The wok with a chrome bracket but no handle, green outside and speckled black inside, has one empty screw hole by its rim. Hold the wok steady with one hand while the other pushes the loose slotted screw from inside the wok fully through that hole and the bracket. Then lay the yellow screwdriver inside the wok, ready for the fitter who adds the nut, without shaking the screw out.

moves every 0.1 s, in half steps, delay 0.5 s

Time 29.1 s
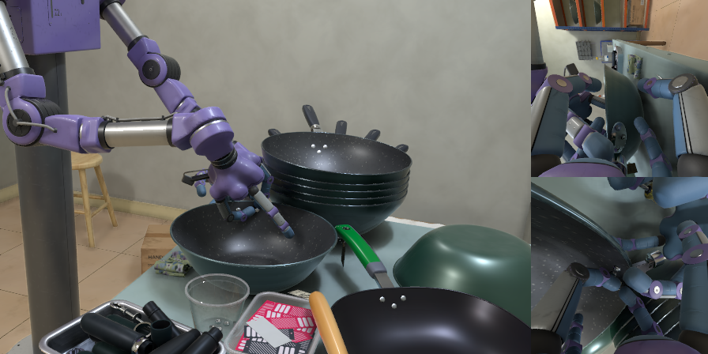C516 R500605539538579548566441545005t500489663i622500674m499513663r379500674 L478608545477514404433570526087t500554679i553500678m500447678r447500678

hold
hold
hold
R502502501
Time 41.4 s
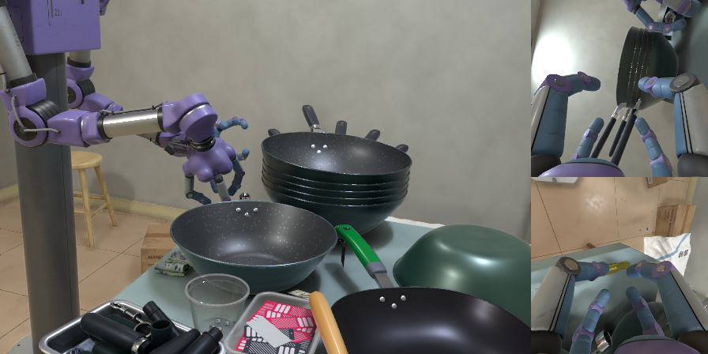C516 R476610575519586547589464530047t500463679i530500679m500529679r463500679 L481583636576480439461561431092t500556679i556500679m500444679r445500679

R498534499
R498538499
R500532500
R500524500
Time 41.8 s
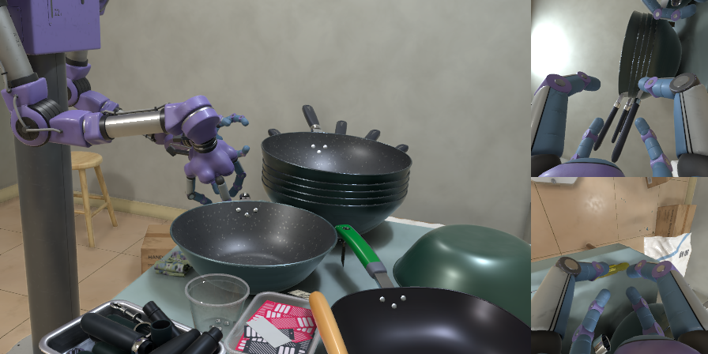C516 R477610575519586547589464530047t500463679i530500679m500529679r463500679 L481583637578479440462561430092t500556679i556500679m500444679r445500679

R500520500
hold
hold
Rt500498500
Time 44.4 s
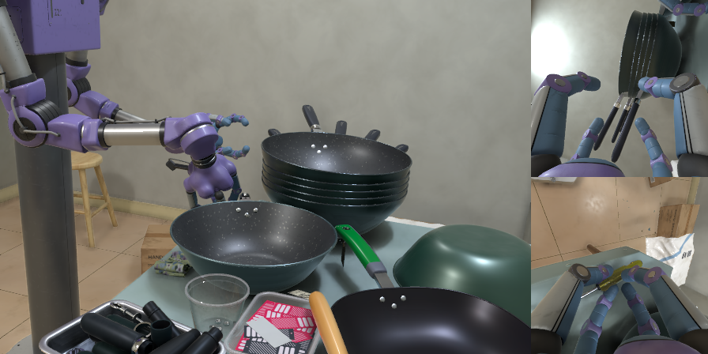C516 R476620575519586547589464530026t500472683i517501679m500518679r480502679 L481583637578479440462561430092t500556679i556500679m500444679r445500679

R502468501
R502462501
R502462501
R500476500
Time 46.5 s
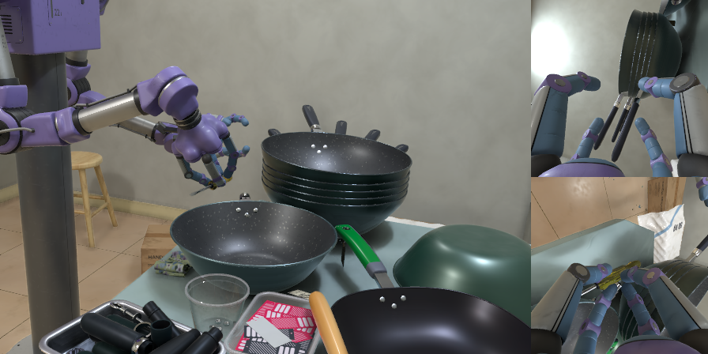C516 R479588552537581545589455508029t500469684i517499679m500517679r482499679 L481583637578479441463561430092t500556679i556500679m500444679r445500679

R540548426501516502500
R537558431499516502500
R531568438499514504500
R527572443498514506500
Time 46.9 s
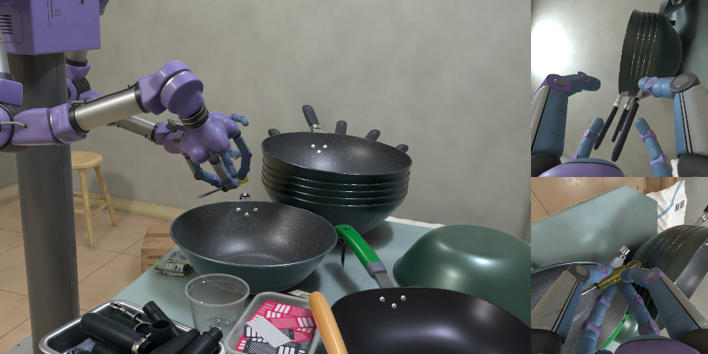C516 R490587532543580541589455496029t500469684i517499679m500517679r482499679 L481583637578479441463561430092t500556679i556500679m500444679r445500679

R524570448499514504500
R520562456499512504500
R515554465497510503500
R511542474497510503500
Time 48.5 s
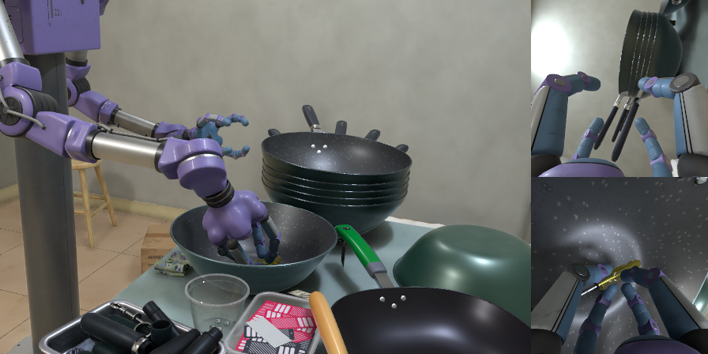C516 R504619501545584532589462474029t500469684i516499679m500517679r483499679 L481583637578479441463561430092t500556679i556500679m500444679r445500679

Rt500482500i509500500m500508500r491500501
Rt500477503i508500501m500508501
Rt500481505i506500501
Rt500493505
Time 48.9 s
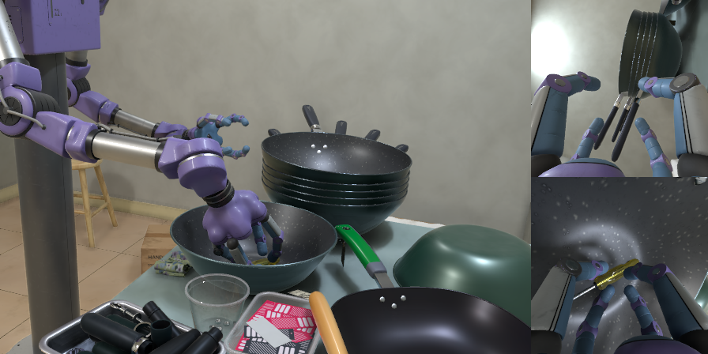C516 R504618501545584531589462474049t500458680i525499679m500527679r474498679 L481583637578479441463561430092t500556679i556500679m500444679r445500679

hold
Rt500495503
R499512502499500498500
hold
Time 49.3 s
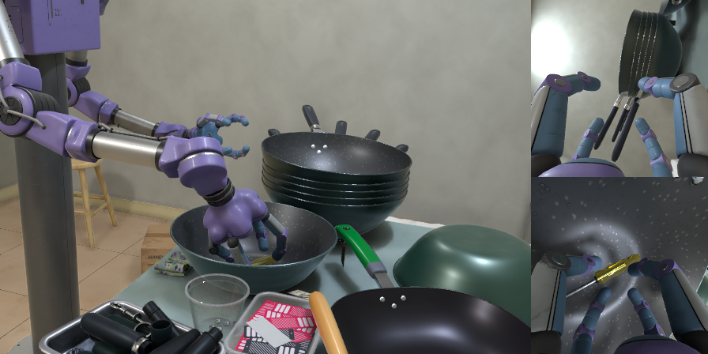C516 R505617501545584532589462474072t500445680i536499680m500536679r465498679 L481583637578479441463561430092t500556679i556500679m500444679r445500679

hold
R497498503
R496482507
R494462507t500495502
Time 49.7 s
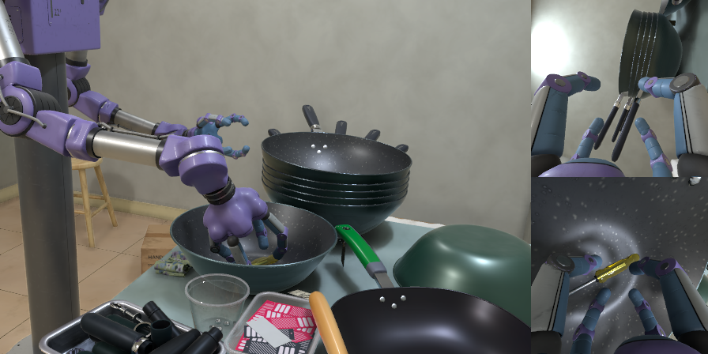C516 R505617501544584532589463474070t500447682i536499680m500537679r465498679 L481583637578479441463561430092t500556679i556500679m500444679r445500679

R493442502r499501500
R490426497i501501499
R487410495r498501500
R482402489
R480400482
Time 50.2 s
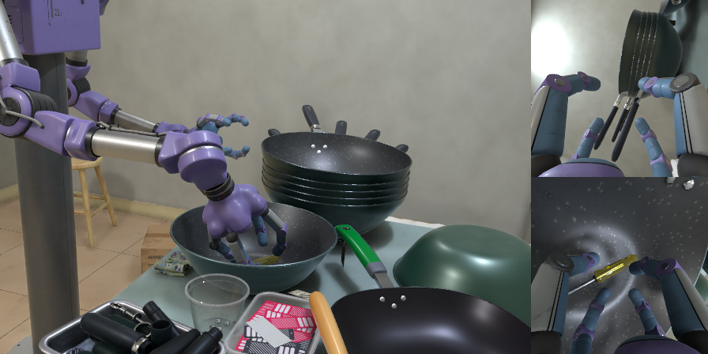C516 R504613502545584531589462474077t500441684i536499680m500537679r465498679 L481583637578479441463561430092t500556679i556500679m500444679r445500679

R477400476r499501499
R477406471
R485442479
hold
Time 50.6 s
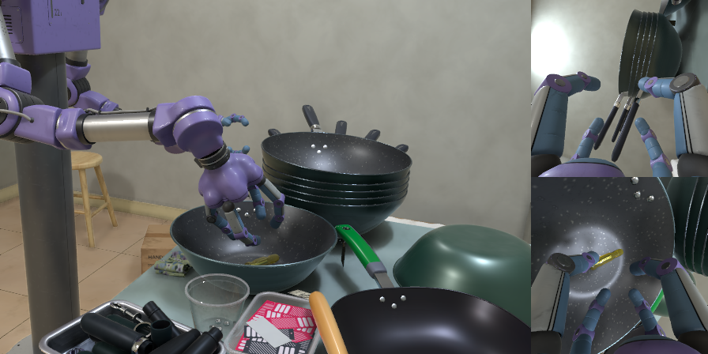C516 R501595501546584531588461474077t500440685i537500679m500537679r464499680 L481583637578479441463561430092t500556679i556500679m500444679r445500679

R501500498
R500500500
hold
R500500500
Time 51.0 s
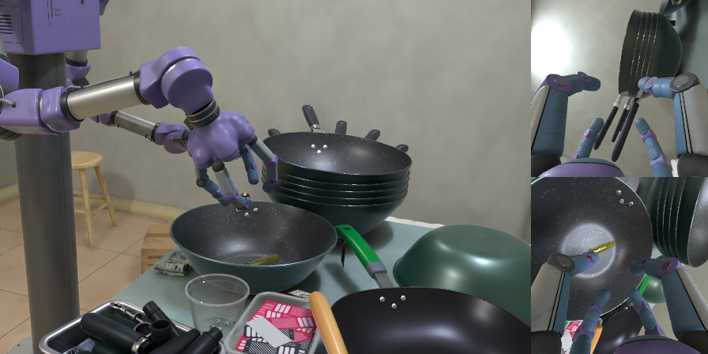C516 R496576496546584531588461474077t500440685i537500679m500537679r463500679 L481583637578479441463561430092t500556679i556500679m500444679r445500679

hold
hold
hold
hold
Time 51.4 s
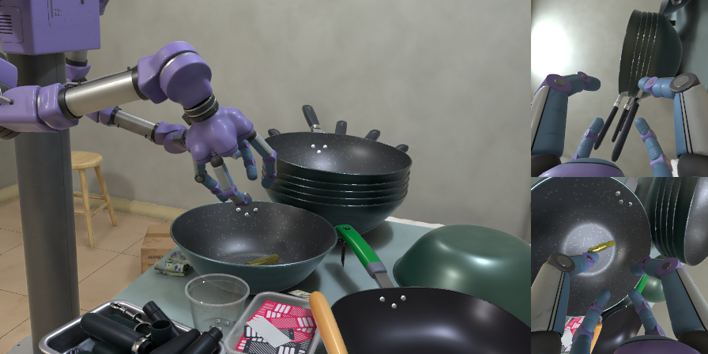C516 R497576496545584531589462474077t500440685i537500679m500537679r463500679 L481583637578479441463561430092t500556679i556500679m500444679r445500679

hold
hold
hold
hold
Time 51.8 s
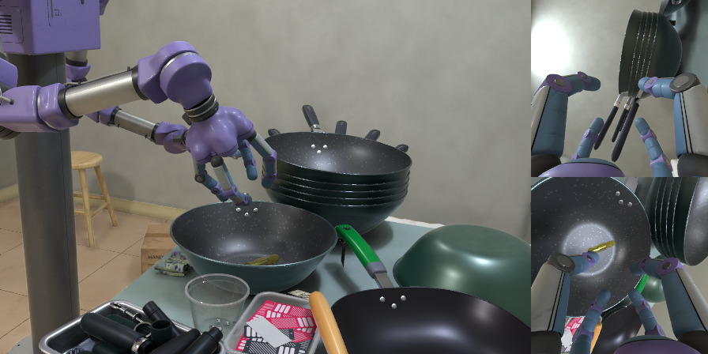C516 R496576496545584531589462474077t500440685i537500679m500537679r463500679 L481583637578479441463561430092t500556679i556500679m500444679r445500679

hold
hold
hold
hold
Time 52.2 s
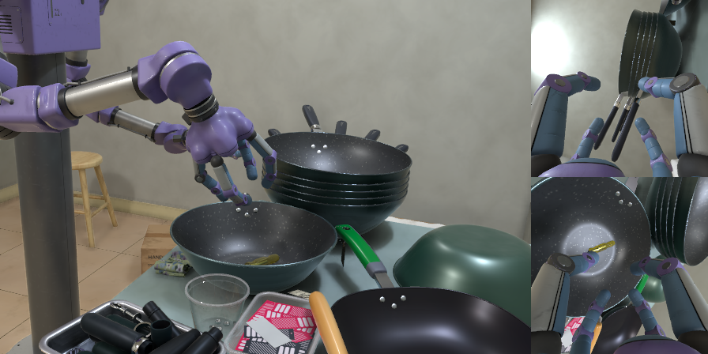C516 R496576496545584531589462474077t500440685i537500679m500537679r463500679 L481583637578479441463561430092t500556679i556500679m500444679r445500679

done
